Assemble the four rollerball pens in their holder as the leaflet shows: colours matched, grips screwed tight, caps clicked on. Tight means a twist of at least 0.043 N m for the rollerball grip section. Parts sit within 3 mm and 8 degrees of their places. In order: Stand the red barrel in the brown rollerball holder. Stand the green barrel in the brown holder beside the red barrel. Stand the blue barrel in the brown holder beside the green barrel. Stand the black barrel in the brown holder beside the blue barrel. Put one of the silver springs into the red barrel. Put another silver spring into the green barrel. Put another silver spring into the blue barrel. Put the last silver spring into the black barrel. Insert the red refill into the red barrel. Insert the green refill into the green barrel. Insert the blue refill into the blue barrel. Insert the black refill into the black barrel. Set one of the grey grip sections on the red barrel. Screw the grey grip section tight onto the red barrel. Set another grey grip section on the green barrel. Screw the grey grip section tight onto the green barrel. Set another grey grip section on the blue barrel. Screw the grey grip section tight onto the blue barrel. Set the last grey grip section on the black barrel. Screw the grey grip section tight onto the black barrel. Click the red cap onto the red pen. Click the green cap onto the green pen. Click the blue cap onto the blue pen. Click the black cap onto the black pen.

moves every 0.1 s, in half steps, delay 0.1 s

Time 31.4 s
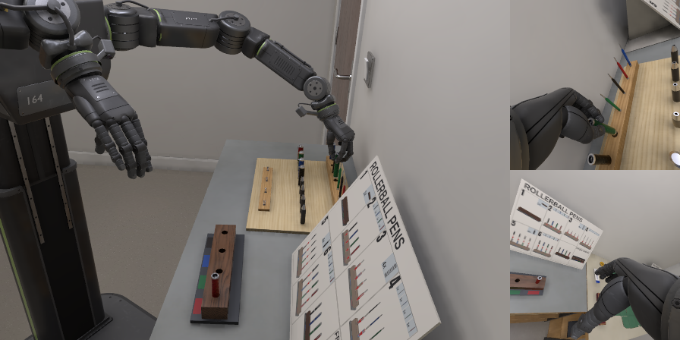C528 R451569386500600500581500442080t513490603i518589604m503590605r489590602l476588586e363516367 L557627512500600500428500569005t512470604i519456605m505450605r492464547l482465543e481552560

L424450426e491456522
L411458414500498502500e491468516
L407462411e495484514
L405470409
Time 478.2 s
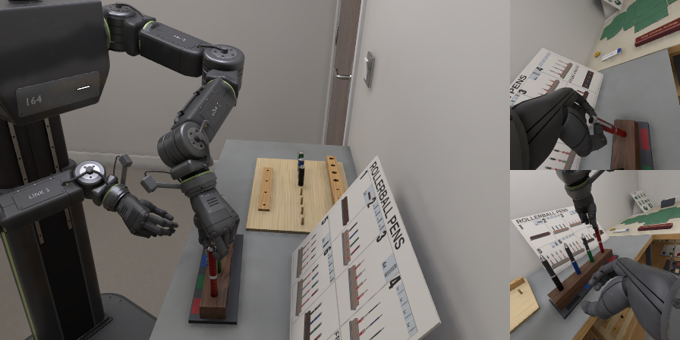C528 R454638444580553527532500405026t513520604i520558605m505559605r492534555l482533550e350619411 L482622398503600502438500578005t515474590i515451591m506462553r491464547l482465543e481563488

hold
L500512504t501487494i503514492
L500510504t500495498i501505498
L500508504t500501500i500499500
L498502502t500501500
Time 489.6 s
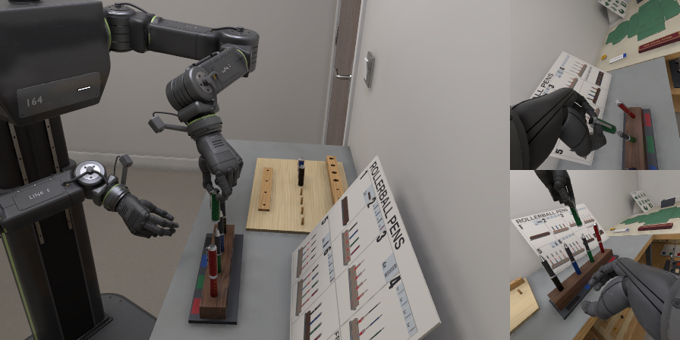C528 R454638444580553527532500405026t513520604i520558605m505559605r492534555l482533550e350619411 L483603414500600500438500579004t515473590i515450592m506462553r492465547l482465543e489555506

hold
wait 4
L498498502
L500498504
hold
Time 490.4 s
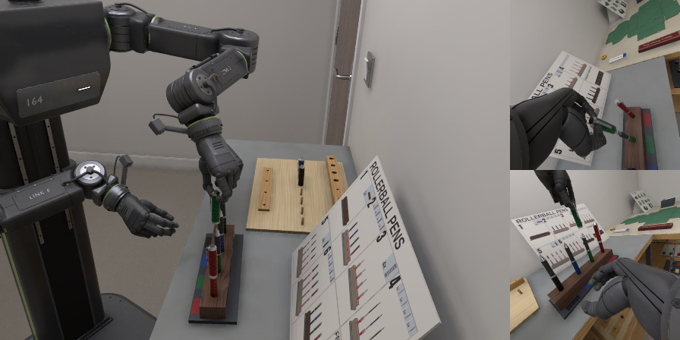C528 R454638444580553527532500405026t513520604i520558605m505559605r492534555l482533550e350619411 L483604415500600500438500579004t515473590i515450592m506462553r492465547l482465543e489555507

hold
hold
L498508500502500498500
L500518500
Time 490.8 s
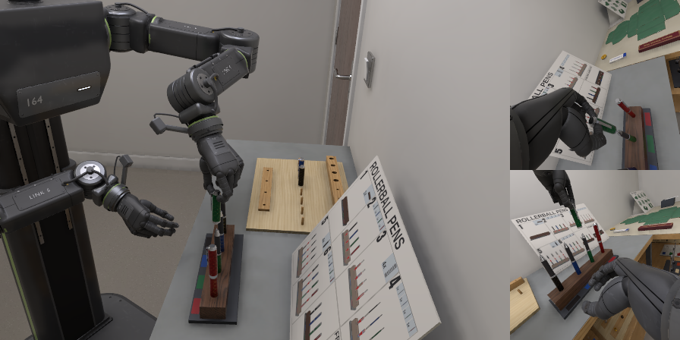C528 R454638444580553527532500405026t513520604i520558605m505559605r492534555l482533550e350619411 L483604415500600500438500579004t515473590i515450592m506462553r492465547l482465543e489555507

L500526500502498496500
L498530500502498496500
L496538500502500496500
L496548502502500496500
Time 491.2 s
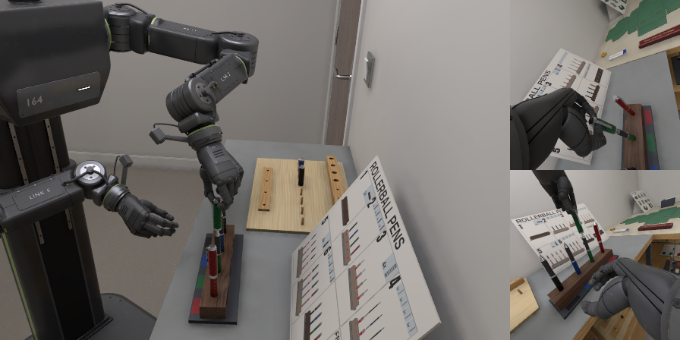C528 R454638444580553527532500405026t513520604i520558605m505559605r492534555l482533550e350619411 L483609415502600501438500578004t515473590i515450592m506462553r492465547l482465543e488558506

L496554502502500498500
L496556500
L496546500e494522492
L496536500e496514496
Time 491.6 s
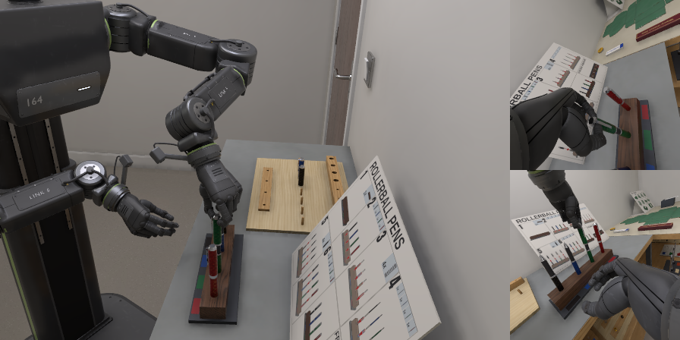C528 R454638444580553527532500405026t513520604i520558605m505559605r492534555l482533550e350619411 L483619415503600503438500578004t515473590i515450592m506462553r492465547l482465543e487563505

L498524502
L498518500i504518487r499499500
L498514502
L498518502
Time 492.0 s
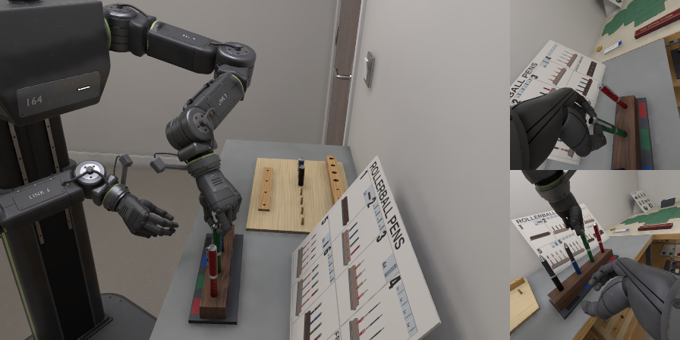C528 R454638445580553527532500405026t513520604i520558605m505559605r492534555l482533550e350619411 L483622414503600502438500578004t515473590i515450591m506462553r491464547l482465543e487564504

hold
L500516502
Li503517490
hold
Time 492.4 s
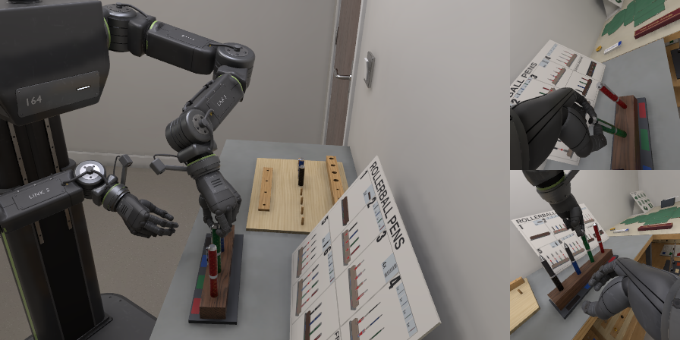C528 R454638445580553527532500405026t513520604i520558605m505559605r492534555l482533550e350619411 L483622414503600502438501578005t515474590i516451591m506462553r491464547l482465543e487565504

hold
Lt500491497i501509496
L498512504t499500500i500501500
L498510504t500501500i500499500
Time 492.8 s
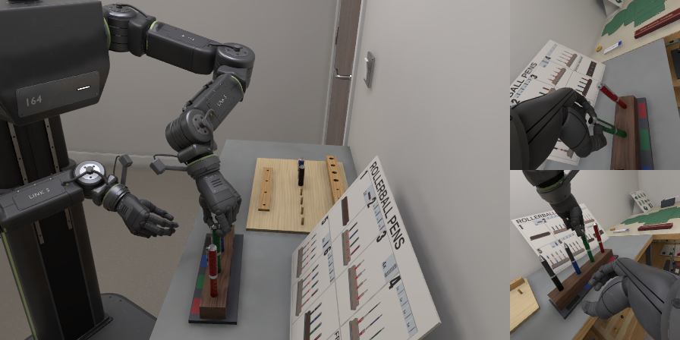C528 R454638444580553527532500405026t513520604i520558605m505559605r492534555l482533550e350619411 L483623414503600502438500578005t514474590i515450591m506462553r491464547l482465543e486565504

L500502502t500502500i500498500
L500486502t500503501i500498500
L498470504t500504501i500497500
L498454508t500506501i499493500m500501503r500502502l500501503
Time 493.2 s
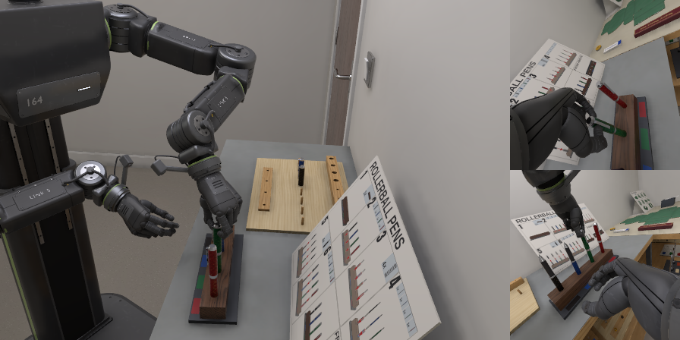C528 R454638444580553527532500405026t513520604i520558605m505559605r492534555l482533550e350619411 L483620415503600502438500578010t514478590i515447591m506462553r491464547l482465543e487564505

L505446518t500503500m500501506r500502503
L516458539i499495501m500502506r500502506l501502505
L527480563m500500505l500500503e516478567
L539500588500502500500m500500504l500500503
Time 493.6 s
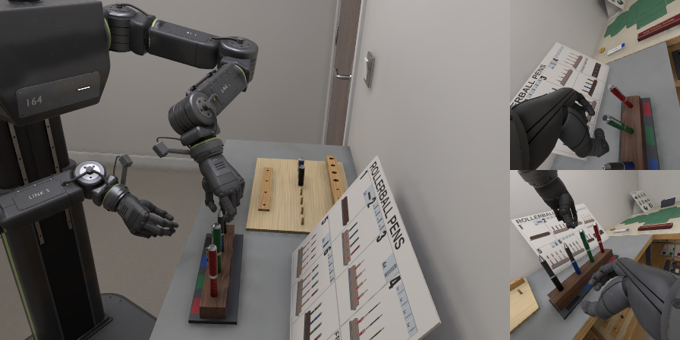C528 R454638444580553528532500405026t513520604i520558605m505559605r492534555l482533550e350619411 L485614420503600502438500578015t514480590i514442591m506464559r491466552l482467547e489560511

L546508606500502502500r500500502l500500501
L550514616r500500502l501500501
L550514618500502502500l501500501
L552514615e484490619
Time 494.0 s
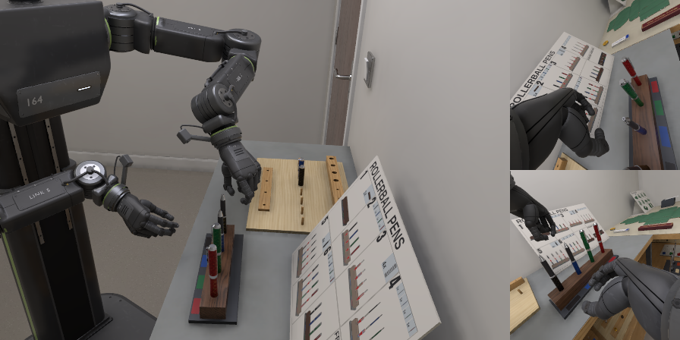C528 R454638445580553528532500405026t513520604i520558605m505559605r492534555l482533550e350619411 L494616440502600502438500579015t514480590i514441592m506464562r491466555l482467549e489559532

L552516615l500500501e478486613
L552516615e472482610
L552516617500502502500e465482604
L550514618e461480596
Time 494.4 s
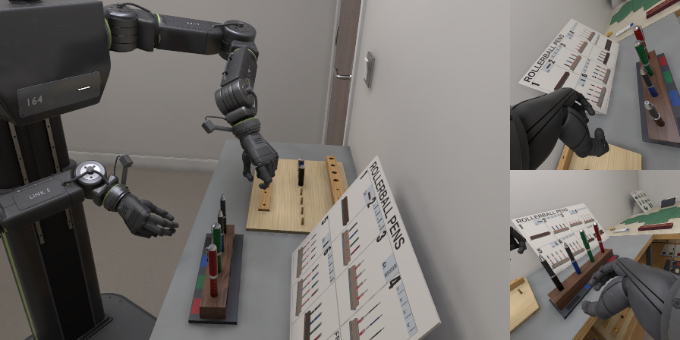C528 R454638445580553528532500405026t513520604i520558605m505559605r492534555l482533550e350619411 L504619460502600501439500579015t514480590i514441592m506464562r491466555l482467549e485557551

L550514618
L550514616
L550514616500500500500
L552514615500502500500
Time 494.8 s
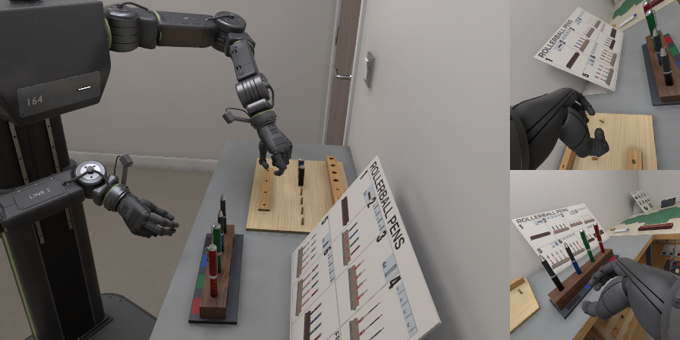C528 R454638445580553527532500405026t513520604i520558605m505559605r492534555l482533550e350619411 L514622481501600501440500580015t514480590i514441592m506464562r491466555l482467550e477554567

L552514615
L552514615
L550514616500500500500
L550514616
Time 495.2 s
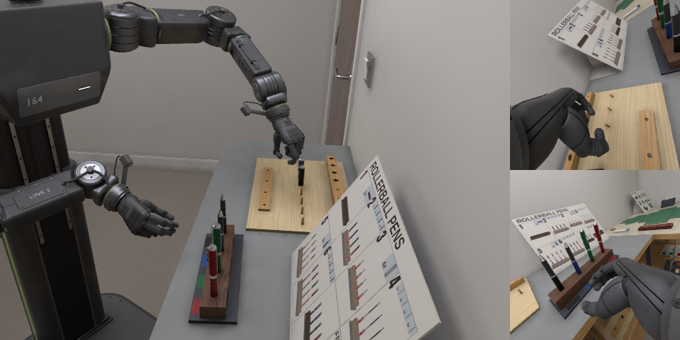C528 R454638445580553527532500405026t513520604i520558605m505559605r492534555l482533550e350619411 L524625504501600500441500580015t514480590i514441592m506464562r491466555l482467550e470551576

L550514616500502500500
L548512610
L543514600500502500500
L534520578
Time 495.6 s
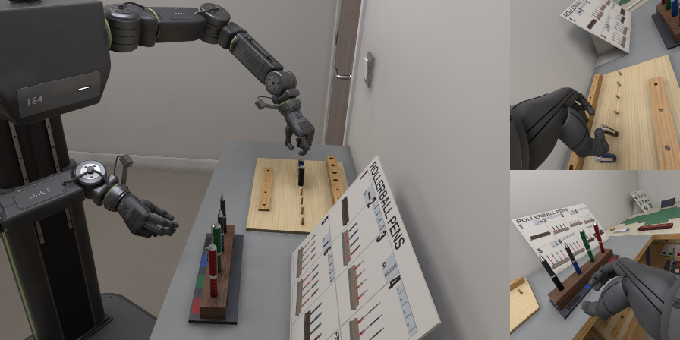C528 R454638445580553527532500405026t513520604i520558605m505559605r492534555l482533550e350619411 L532628521500600500441500581015t514480590i514441592m506464562r491466555l482467550e466551579

L525528557
L514528531500500500500
L505524516
L498514504
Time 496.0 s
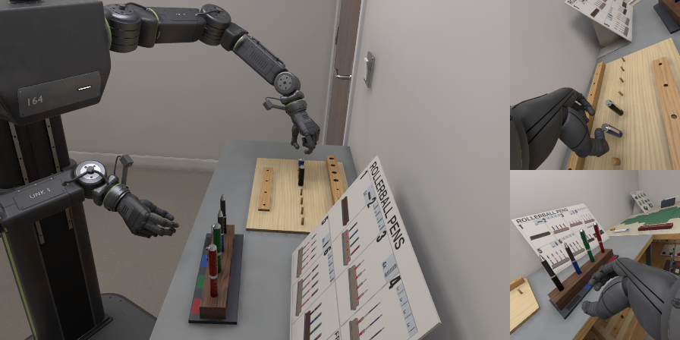C528 R454638445580553527532500405026t513520604i520558605m505559605r492534555l482533550e350619411 L536633529500600500441500581015t514480590i514441592m506464562r491466555l482467550e467552578

L496508500
hold
hold
hold
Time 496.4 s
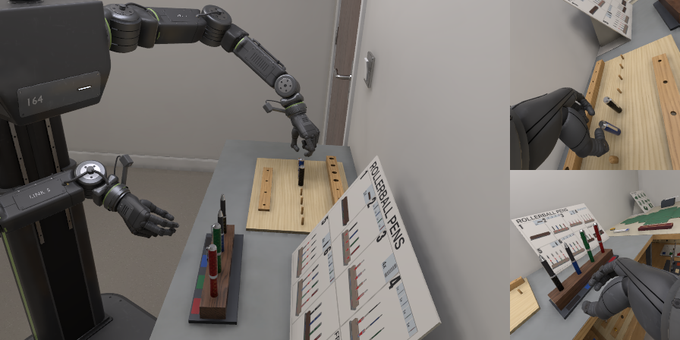C528 R454638445580553527532500405026t513520604i520558605m505559605r492534555l482533550e350619411 L536634529500600500441500581015t514480590i514441592m506464562r491466555l482467550e467552578

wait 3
L496496498
hold
hold
L498498498
hold
hold
L498506500
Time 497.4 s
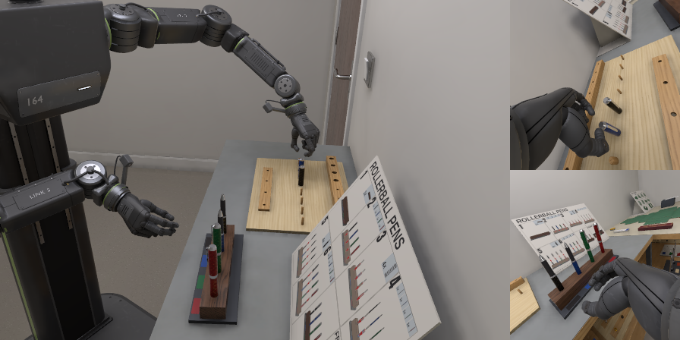C528 R454638445580553527532500405026t513520604i520558605m505559605r492534555l482533550e350619411 L536634528500600500441500581015t514480590i514441592m506464562r491466555l482467550e467552578

L500516500
L500528500
L500534500
L500530500
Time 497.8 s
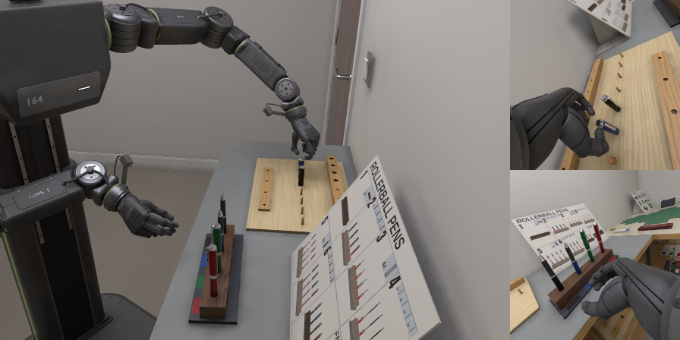C528 R454638445580553527532500405026t513520604i520558605m505559605r492534555l482533550e350619411 L536638529500600500441500581015t514480590i514441592m506464562r491466555l482467550e469554576

L498522498
hold
hold
hold
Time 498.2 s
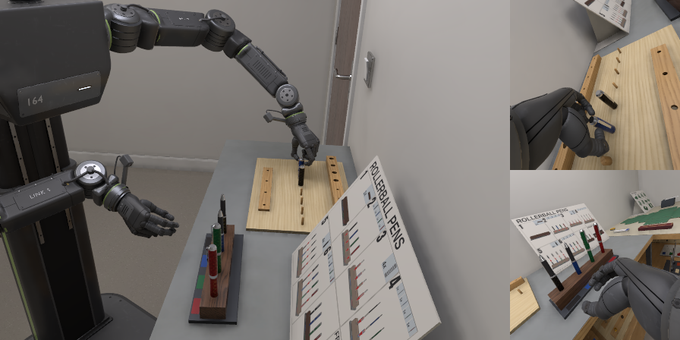C528 R454638445580553527532500405026t513520604i520558605m505559605r492534555l482533550e350619411 L536641528500600500441500581015t514480590i514441592m506464562r491466555l482467550e470555575

Lt500497500i500503500l501501501
L498498500t500495500i500505500
hold
Li500505500
Lt500498500i500505500
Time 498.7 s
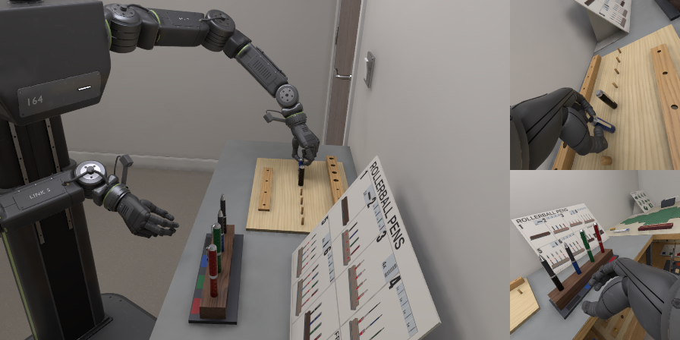C528 R454638445580553527532500405026t513520604i520558605m505559605r492534555l482533550e350619411 L536641528500600500441500581008t514476590i515446592m506464562r491466555l482468550e470555575

Li500505500
Lt500498500i501505500
Lt500499499i500503498
Lt501491496i502509495m500500498r500500498l500500498
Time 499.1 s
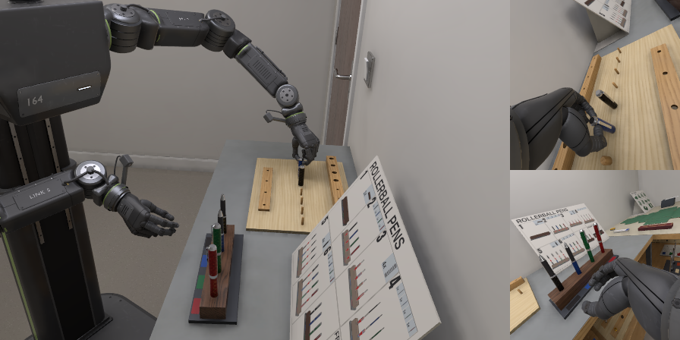C528 R454638445580553527532500405026t513520604i520558605m505559605r492534555l482533550e350619411 L536641528500600500441500581005t514475591i515450592m506464562r491466555l482468550e470555575

Lt502485492i503514490m500500497
Lt502483491i503515490r500500497l501500498
Lt502482490i503517489m500500497l501500498
Lt502482491m500500497r500500498
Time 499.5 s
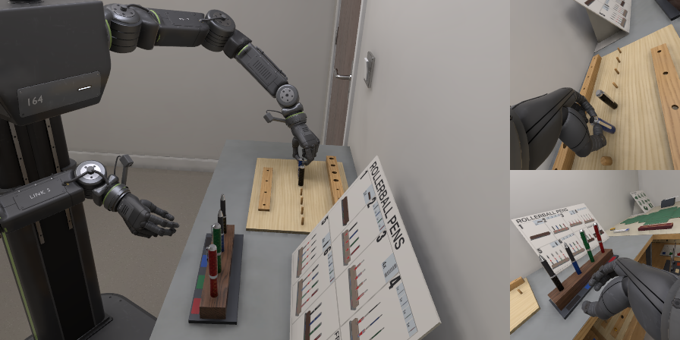C528 R454638445580553527532500405026t513520604i520558605m505559605r492534555l482533550e350619411 L537641528500600500441500581004t514473590i516451591m506464559r491466553l483467548e470555575

Lr500500498l500500498
Lm500500497r500500498l500500498
hold
L496496500t503483490i503518488m500500498r500500498l500499498
L496484500
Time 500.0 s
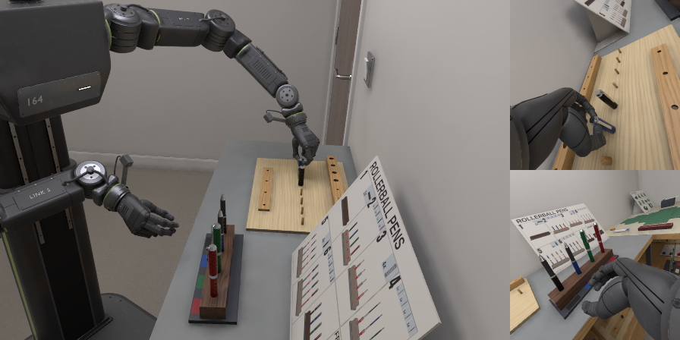C528 R454638445580553527532500405026t513520604i520558605m505559605r492534555l482533550e350619411 L536641528500600500441500581003t514473590i516450592m506463555r492467550l482467545e470555575

L496468500m500499498r500499498l500499498
L496448496
L494432492
L485418477
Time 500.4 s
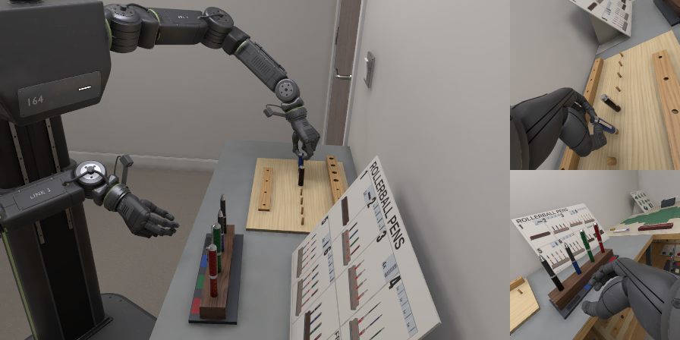C528 R454638445580553527532500405026t513520604i520558605m505559605r492534555l482533550e350619411 L536634528500600500441500581004t515473590i516451592m506463553r492466548l482466544e468552578

L476412461r500499499l500499499
L463424434
L453442412
L443460397500498502500
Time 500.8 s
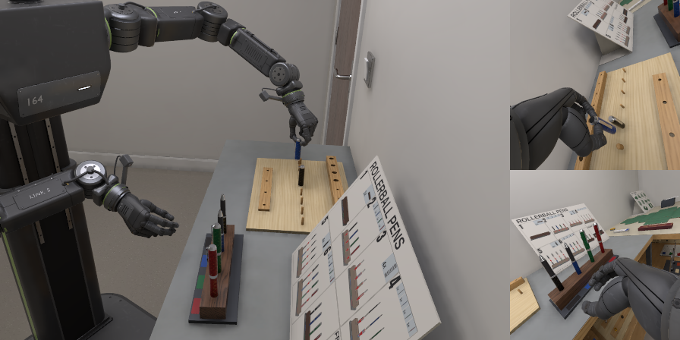C528 R454638445580553527532500405026t513520604i520558605m505559605r492534555l482533550e350619411 L530620516500600500441500581004t515473590i515451592m506462553r492465547l482465543e465549581

L438468389
L436470385r500499499
Re500500498 L436470385500498500500e532502468
L436470385
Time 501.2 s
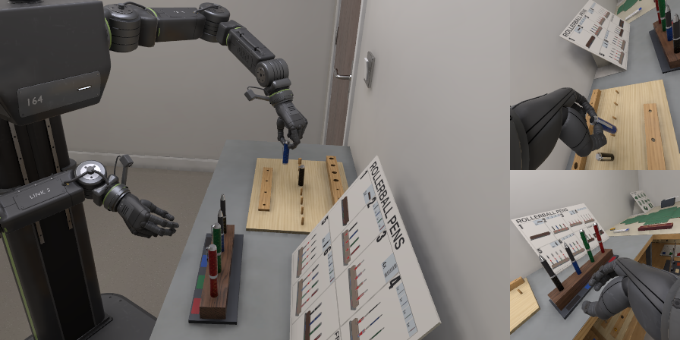C528 R454638445580553527532500405026t513520604i520558605m505559605r492534555l482533550e350619411 L520616499500600501440499580004t515473590i515451592m506462553r492464547l482465543e468550577

L438470385
L436470387498498500500
L436470387
L436470387
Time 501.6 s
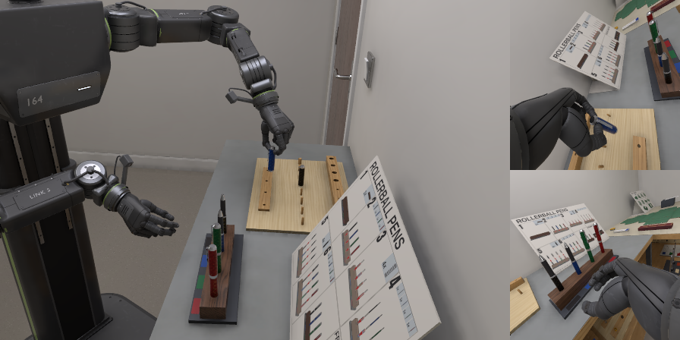C528 R454638445580553527532500405026t513520604i520558605m505559605r492534555l482533550e351619411 L509611479500600501439500579004t515473590i515451592m506462553r492464547l482465543e476551568

L436470385e553502411
L436472385e551500405
L436470385e549496393
L436472387500498500500
